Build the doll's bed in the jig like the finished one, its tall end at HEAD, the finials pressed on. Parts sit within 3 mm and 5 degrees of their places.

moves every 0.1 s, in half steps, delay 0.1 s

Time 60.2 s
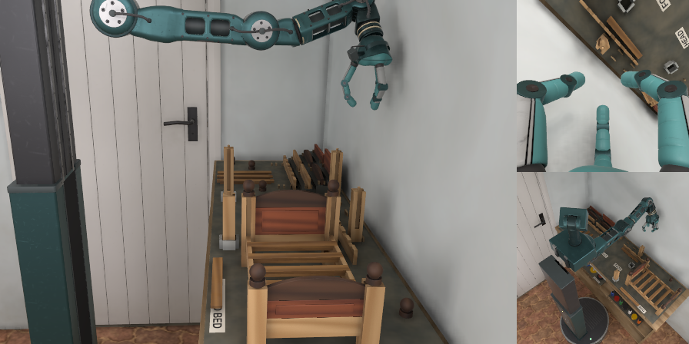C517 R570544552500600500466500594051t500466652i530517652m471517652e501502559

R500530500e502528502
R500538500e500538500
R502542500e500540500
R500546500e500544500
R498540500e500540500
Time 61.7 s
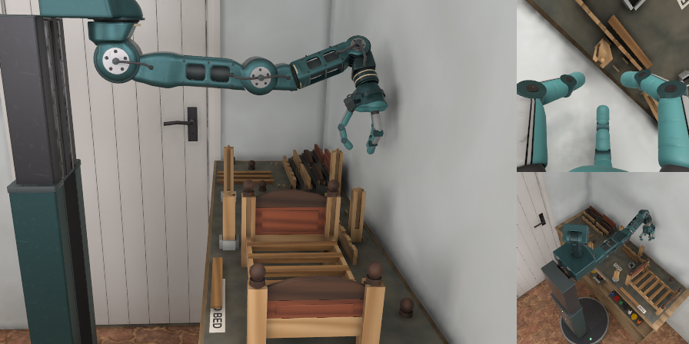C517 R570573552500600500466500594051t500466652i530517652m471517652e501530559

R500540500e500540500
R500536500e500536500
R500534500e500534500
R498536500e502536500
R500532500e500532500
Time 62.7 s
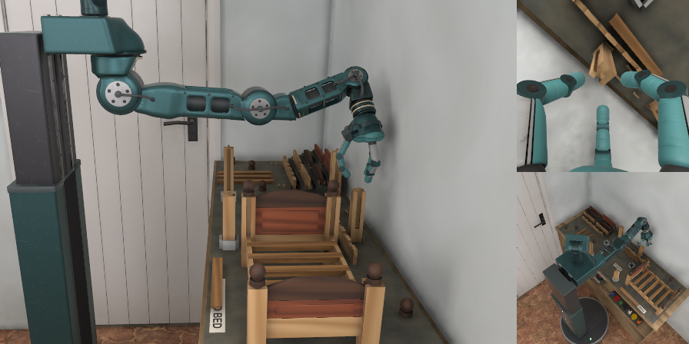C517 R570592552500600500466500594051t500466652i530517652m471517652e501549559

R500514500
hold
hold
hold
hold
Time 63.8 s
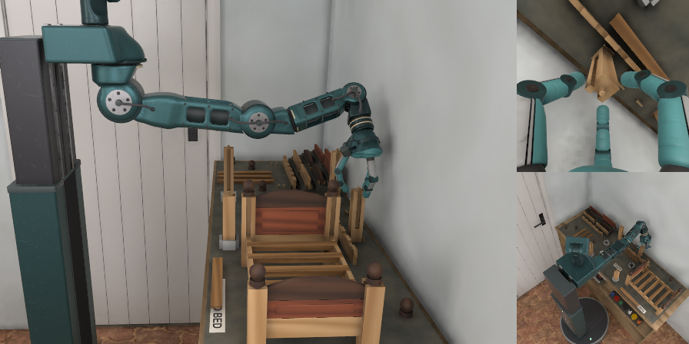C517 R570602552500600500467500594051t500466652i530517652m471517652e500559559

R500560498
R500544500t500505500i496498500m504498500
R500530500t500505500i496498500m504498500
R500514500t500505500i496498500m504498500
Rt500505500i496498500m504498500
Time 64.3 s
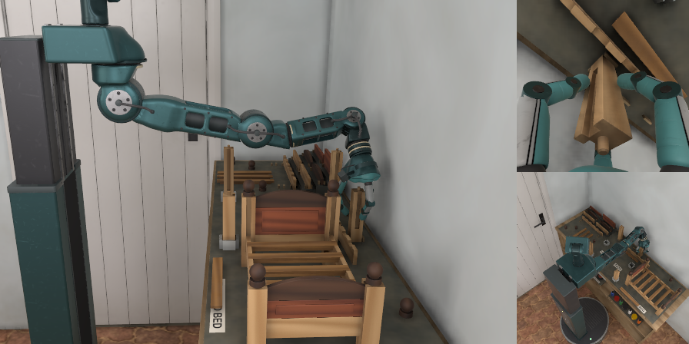C517 R570619552500600500467500594039t500473652i525514652m476514652e499564558

R500500500500502500500t500501500i499500500m501500500
Rt500503499i496498498m505497498
Rt500506497i491495496m509495496
Rt500508496i489494495m512493495
R500500500
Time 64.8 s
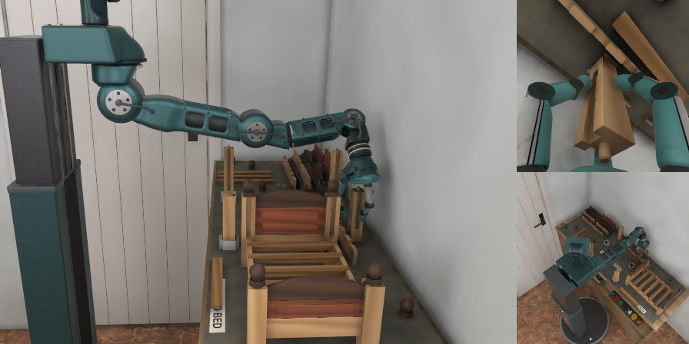C517 R570619552500600500468500595034t500476652i523513652m477513652e499564558

hold
Rt500505499i489494496
Rt500504499
hold
R500492500m511495495
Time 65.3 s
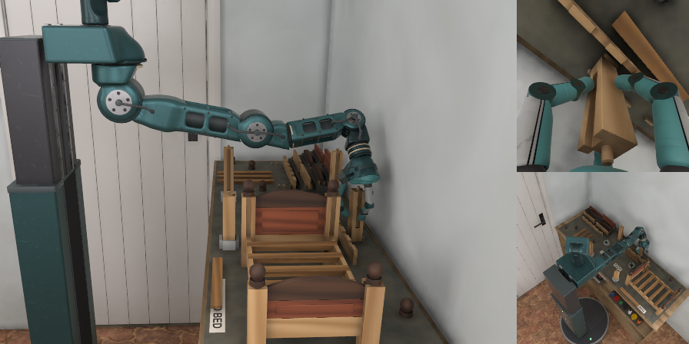C517 R570619552500600500468500595032t500479651i523513652m478512652e499564558

R500482500m511495495e498490500
R500468500i489494495m511495495e498476500
R500458500i489494495m511495495e498464500
R498454500i488494495m511495495e500462500
R500454500i489495496m511495496e498460500
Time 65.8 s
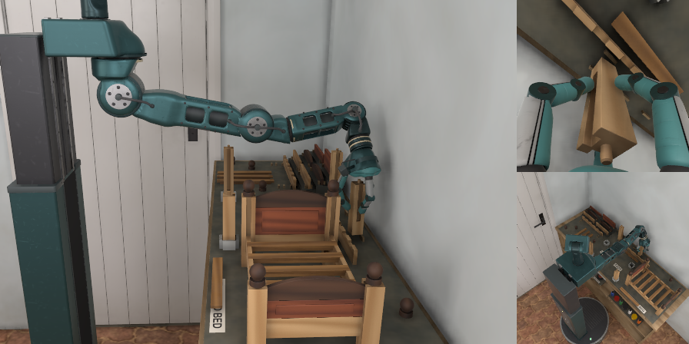C517 R570613552500600500468500595031t500478651i522513652m478512652e499559558

R500462500i489495496m511496496e500464500
R500466500i489495495m511496495e500468500
R500470500i488495495m512496495e498470500
R500472500i488495495m512496495e498470500
R498470500i489495496m512496496e498468500
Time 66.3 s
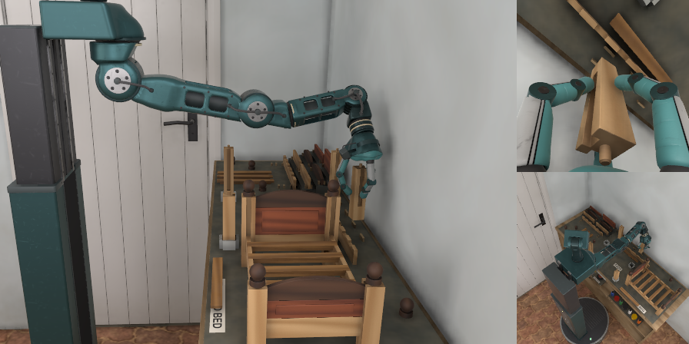C517 R570603552500600500468500595031t500479651i522513652m478513652e499550559

R498462500i489495496m512496496e498462500
R500454500i489496496m512496496e500456500
R500460500i489496496m513496495e500460500
R500466500t500503499i489496496m513496495e500464500
R500466500i489496496m513496495e500466500
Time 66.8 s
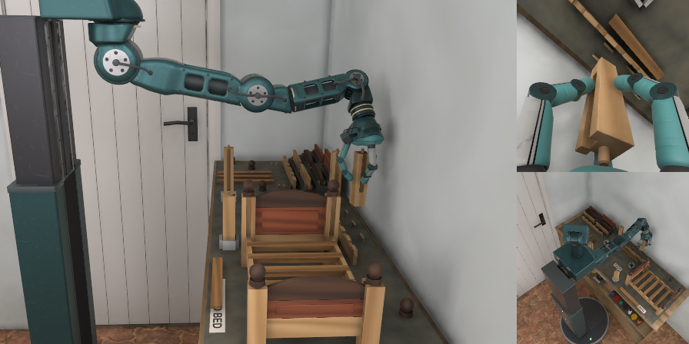C517 R570593552500600500468500595031t500479651i522512652m478513652e499540558

R500464500i489497496m513496495e500466500
R500464500i489497496m513496495e500466500
R500468500t500502499i489497496m513496495e498466500
R500466500i488497496m513496495e500466500
R500468500i488497495m513496494e500468500
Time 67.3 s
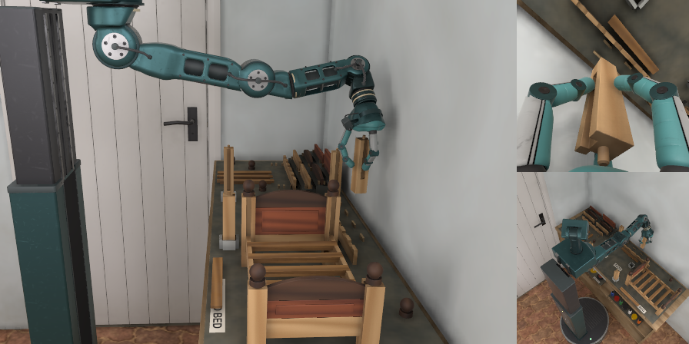C517 R570583552500600500468500595031t500479651i522512652m478513652e499530559

R500476500i488497495m513496494e498472500
R500488500i488497496m513497495e498478498
Ri489498496m513497495e498490500
Ri489498496m513497495
Ri488497495m513497495
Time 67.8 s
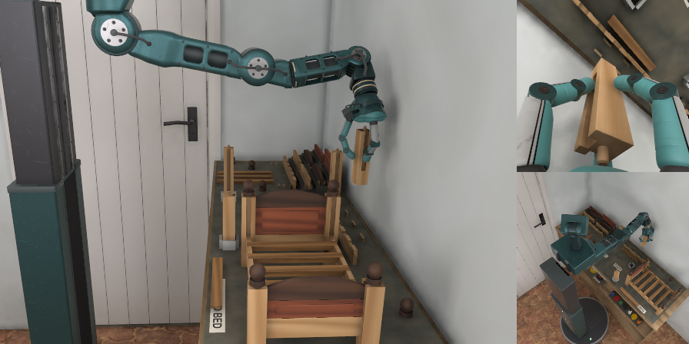C517 R570579552500600500468500595031t500479651i521512651m478513652e499524558

Ri488498495m513496495
R500494500t500501500i488498496m513497495
R498478500i489498496m513497495
R498454500i489499496m513497495
R500424500i488498496m513497495
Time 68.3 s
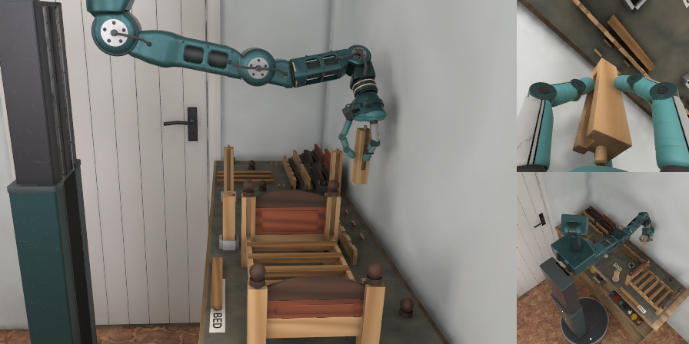C517 R570577552500600500468500595031t500479651i521512651m477513652e499524559

R500402500i488498496m514497495
R498408500i488499496m514497495
R498426500i488499496m514497495
R500458500i488499496m514497495
R500486500i488499496m514497495
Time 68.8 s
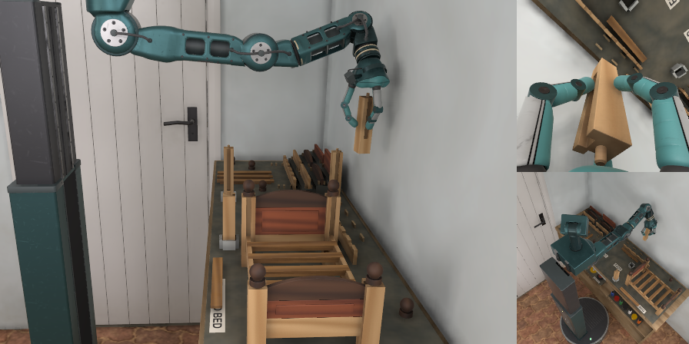C517 R570555552500600500468500595031t500479651i521512651m477513652e501514559

Ri488499496m514497495
R500500500i488499496m514497495
Ri488499496m514497495
Rt500501500i488499496m514497495 B492500500
Ri488499496m514497495 B477500500
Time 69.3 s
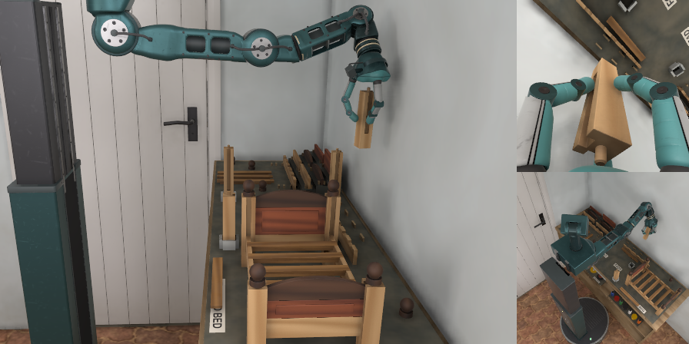C517 R570554552500600500468500595031t500479651i521512651m477513652e501512559

Ri488499496m514497495 B465500499
Ri488499496m514497495 B464500499
Ri488499496m514497495 B474500500
Ri488499496m514497495 B489500498
Ri488499496m514497495 B499500489
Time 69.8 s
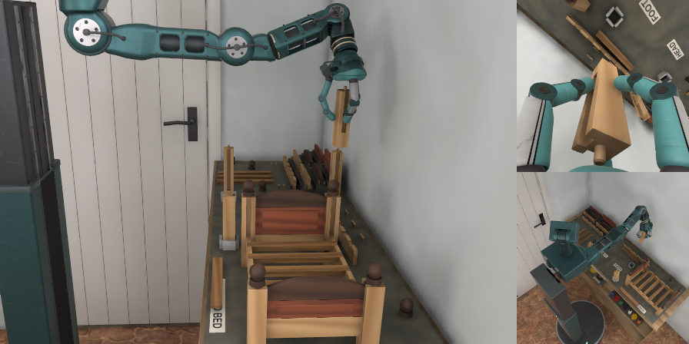C517 R553552550501600500468500595031t500479652i521512651m477513652e486512557

Ri488499496m514497495 B502500474
R512508498i488499496m514497495 B502500458
R494494492i488499496m514497495 B501500444
R484488490i488499496m514497495 B500500435
Ri488499496m514497495 B499500431
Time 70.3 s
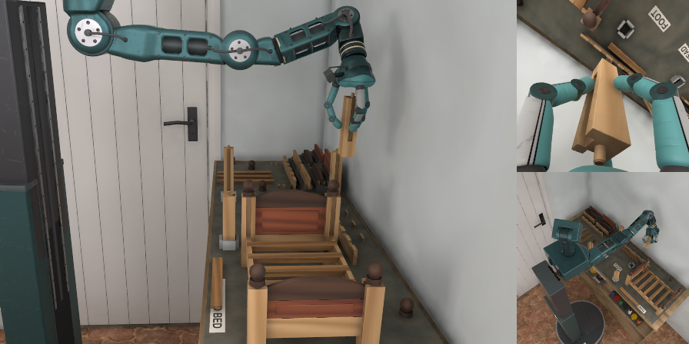C517 R556554530499600500479500598031t500479652i521512651m477513652e487512545

Ri488499496m514497495 B499500431
Ri488499496m514497495 B500500435
Ri488499496m514497495 B500500443
Ri488499496m514497495 B500500454
Ri488499496m514497495 B500500468
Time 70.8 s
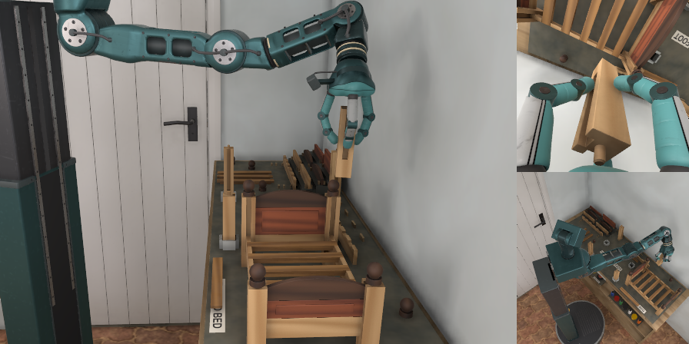C517 R548554491500600500502500600031t500479652i521512651m477513652e485512519

R496496502i488499496m514497495 B500500484
R502498506i488499496m514497495
Ri488499496m514497495
Ri488499496m514497495
Ri488499496m514497495
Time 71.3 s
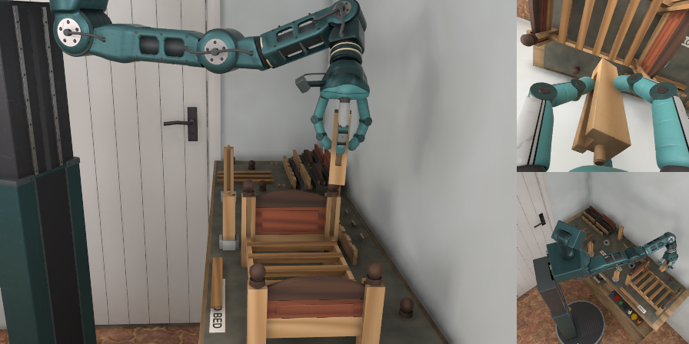C517 R543553478500600500510500599031t500479652i521512651m477513652e483512513

Ri488499496m514497495
Ri488499496m514497495
Ri488498496m514497495
Ri488499496m514497495
Ri488499496m514497495
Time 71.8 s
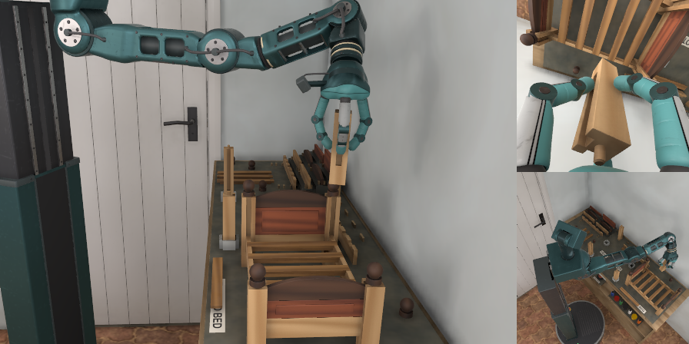C517 R543553478500600500510500599031t500479652i521512651m477513652e483512513

Ri488499496m514497495
R506502506506512492500i488498496m514497495
R518506514514528482500i488498496m514497495
R532506517522542474500i488499496m514497495
R542506519523552466500i488498496m514497495
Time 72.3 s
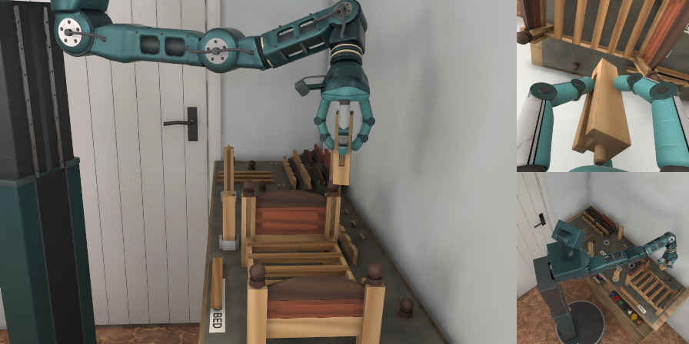C517 R545554480507600505520494598031t500479652i521512651m477513652e483511512

R548500519525560462500i488498496m514497495
R550498519527564462500i489498496m514497495
R548490515527568466500i489498496m514497495
R546490513529570468500i489498496m514497495
R544486509532572469500i489498496m514497495
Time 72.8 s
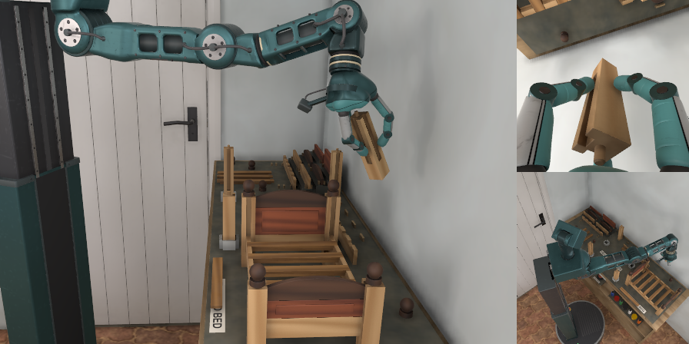C517 R559554485544589513561460569031t500479652i521512651m478513652e482509510

R540486507534576473500i489498496m514497495
R534484505536580477500t499501499i489498496m514497495
R526486506540580481500t499501499i489498496m514497495
R516492508542582487500t499501499i489498496m514498495
R508496512544582495500t499501500i489498497m514498495
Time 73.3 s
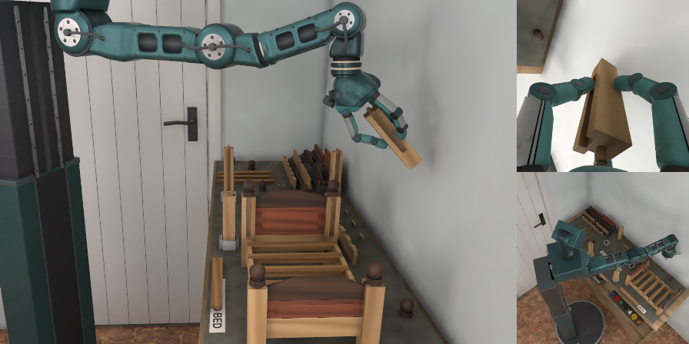C517 R570550487568573497573432499031t500479651i521512651m478513652e482509509

R496502522546580503500t499501500i489498496m514498495
R484506530546578509500t499501500i489498496m514497495
R477508544546574515500i489498496m514497495
R473508556548568519500t499501499i489498496m514498495
R473502576546560517500t499501499i489498496m514498495
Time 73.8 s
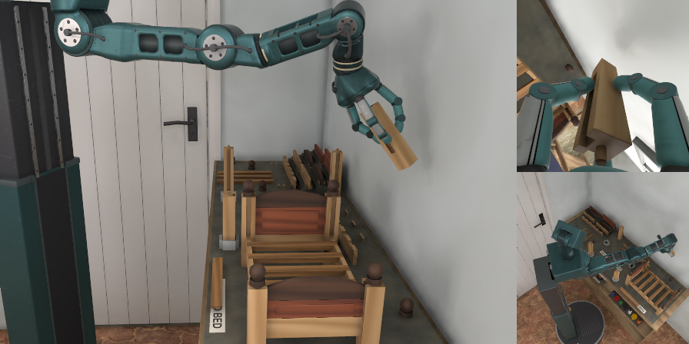C517 R568551492558580481550448431031t500479651i521512651m477513652e483510511

R476498596542552515500i489498496m514498495
R486498604528530506500t499501500i489498496m514498495
R502498600512506494500t499501500i489498496m514498495
R499524588504492492500t499501500i489498496m514498495
R489558576502488498500t499501500i489498496m514498495
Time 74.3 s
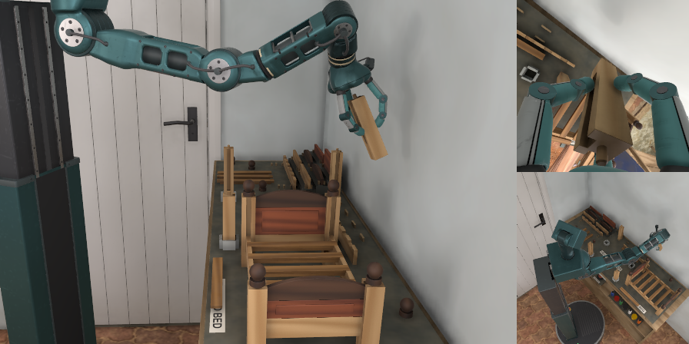C517 R563551519543590490518481404031t500479651i521512651m477513652e483523519

R475588560502490506500t499501500i489498496m514498495
R465604547502492514500i489498496m514498495
R457610535502494520500t499501499i489498496m514498495
R450610529502494522500t499501499i489498496m514498495
R444608523504496526500i489498496m514498495
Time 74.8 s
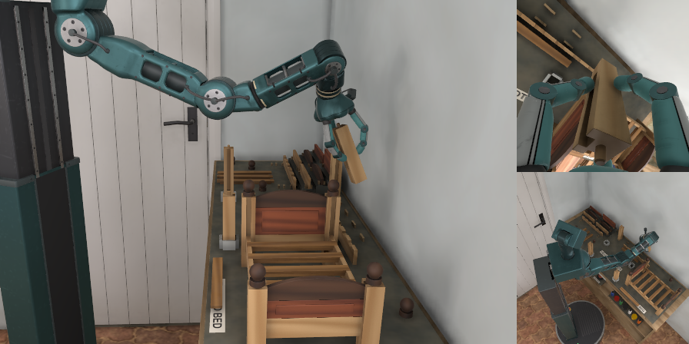C517 R556575535536593495528485405031t500479651i521512651m477513652e478541527

R440606519504498530500t499501500i489498496m514497495
R438600515503498532500t499501500i489498496m514497495
R438588511503498532500t499501500i489498496m514498495
R448566507502500526500t499501500i489498496m514498495
R462544505502500520500t499501500i489498496m514497495
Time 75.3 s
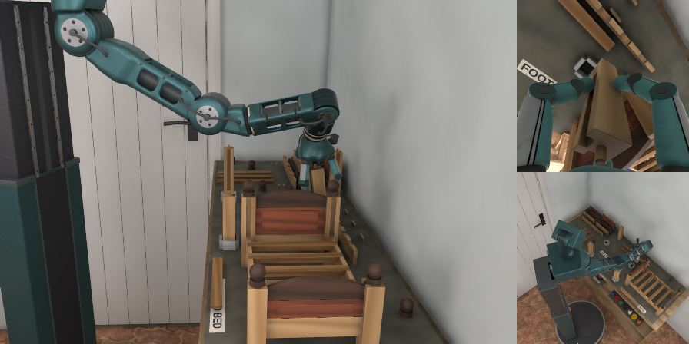C517 R539603540510600499533496406031t500479651i521512651m477513652e474549529

R478524502502500512500i489498496m514497495
Rt499501499i489498496m514497495
Rt499501499i489498496m514497495
Rt499501499i489498496m514497495
Rt499501500i489498496m514497495
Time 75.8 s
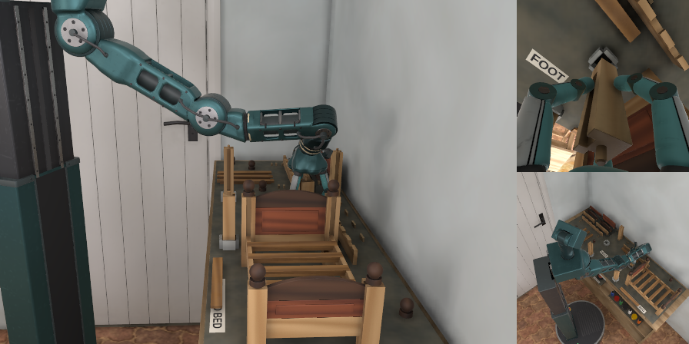C517 R533609540500600500533500406031t500479651i521512651m478513652e473550529

Rt499501500i489498496m514497495
Rt499501500i489498496m514497495
Rt499501500i489498496m514497495
Ri489498496m514497495
Rt499501499i489498496m514497495
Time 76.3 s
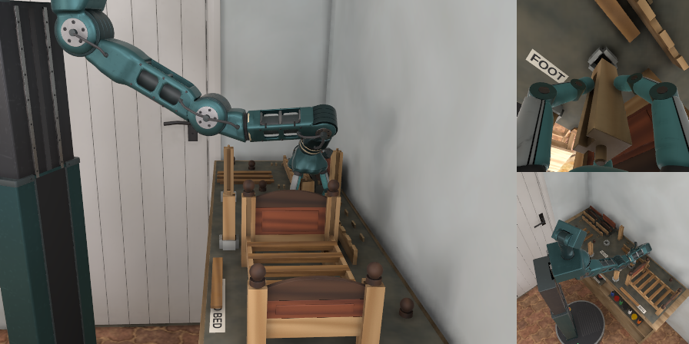C517 R533609540500600500533500406031t500479651i521512651m478513652e473550529

Rt499501499i489498496m514497495
Rt499501499i489498496m514497495
R500500502500504500500t499501500i489498496m514497495
R500504502500514500500t499501500i489498496m514497495
R500508502502522502500t499501500i489498496m514497495
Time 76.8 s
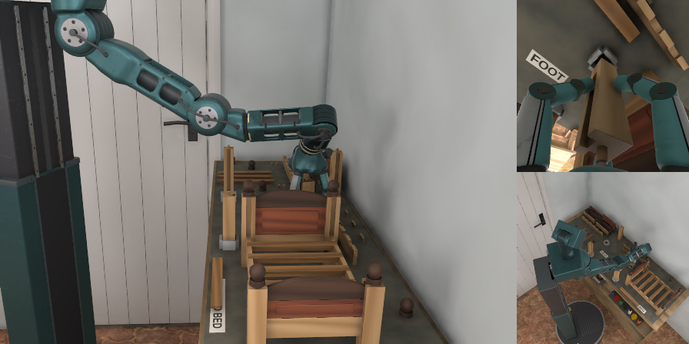C517 R534609540500600500532500405031t500479651i521512651m478513652e473550529

R500510502504526502500t499501500i489498496m514497495
R502510502504522500500t499501500i489498496m514497495
R500514502502512500500i489498496m514497495
R500516502t499501499i489498496m514497495
R500520500t499501499i489498496m514497495
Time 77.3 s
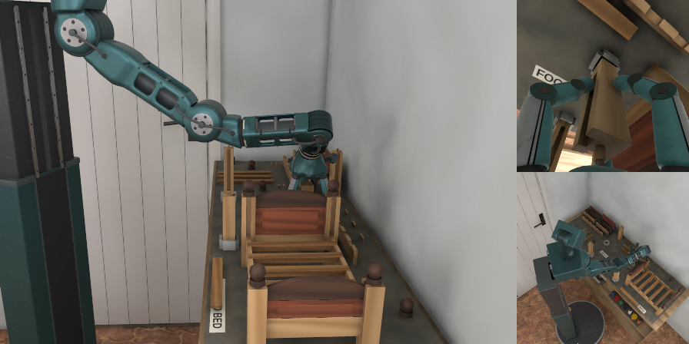C517 R534612541499600503514503401031t500479652i521512651m478513652e471553529

R500524500t499501499i489498496m514497495
R500526500t499501500i489498496m514497495
R500524500t499501500i489498496m514497495
Rt499501500i489498496m514497495
Ri489499496m515497494
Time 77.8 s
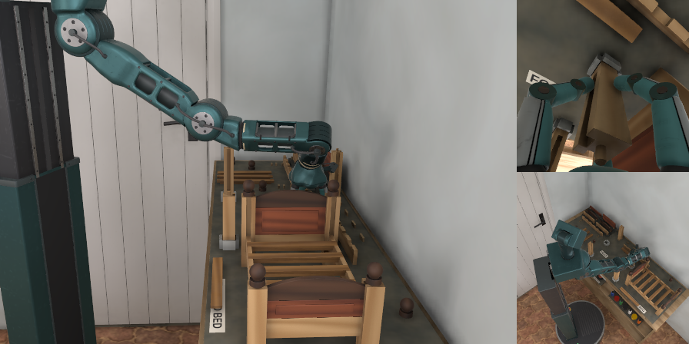C517 R534619541499600503514503401031t500479651i521512651m478513652e471553529

Ri489498496m514498495
Ri489498496m514498495
Ri492499498m509498497
R500500500t500501500i498500500m502500500
Rt500499500i501500500m499500500
Rt500498500i501501500m499501500
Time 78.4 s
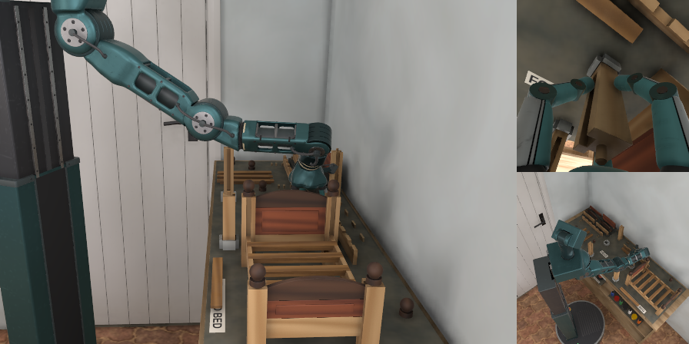C517 R534619541499600503514503401032t500479651i522513652m477513652e471553529

Rt500497500i502501500
Rt500497500i502501500m498501500
Rt500491501i506504500m494503500
Rt500491501m494504500
Rm496502500
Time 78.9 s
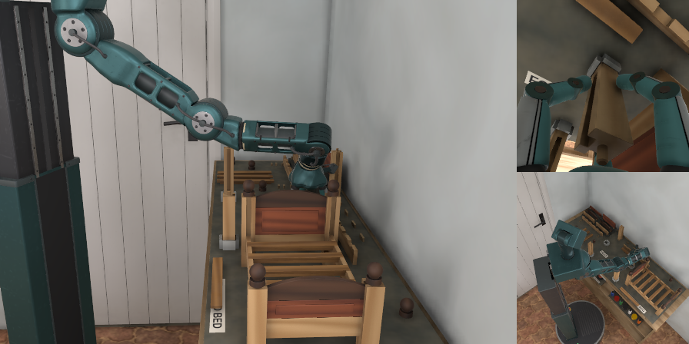C517 R534619541499600503514503401040t500474652i525515652m474515652e472552529

Rt500496500m499500500
R500494500
R500474500
R500450500
R500422500
